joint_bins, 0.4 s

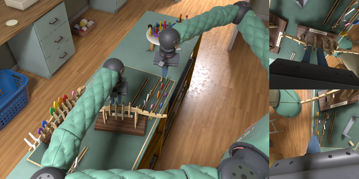R joints 100 34 -84 121 -78 95 -41, 597 -13 275, 0 0 -100, 77 63 0, 0. L joints 96 54 -90 119 95 -92 14, 672 228 200, 0 0 -100, -77 -64 0, 21. Torso joints 562. Camera 77 653 1069, 50 -46 -73, -67 -74 0

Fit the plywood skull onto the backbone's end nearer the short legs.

128 128 128 128 128 128 128 0 130 110 128 106 130 127 135 82 127
